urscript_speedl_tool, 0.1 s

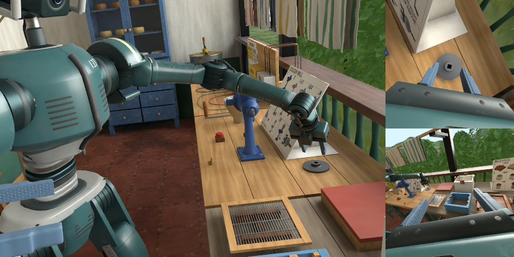R -195 204 356, 89 14 42, 43 -1 -90, 110. L 349 487 1069, 29 87 40, 82 -1 -57, 52. Base. Camera 560, -4 33 94, 99 11 0

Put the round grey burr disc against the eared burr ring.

speedl(in_tool([0.000, 0.000, 0.000, 0.00, 0.00, 0.00]), a=5) # right
rq_move(0) # right
speedl(in_tool([-0.010, 0.005, 0.045, 0.00, 0.00, 0.00]), a=5) # left
rq_move(133) # left
set_base([0.000, 0.000, 0.00])
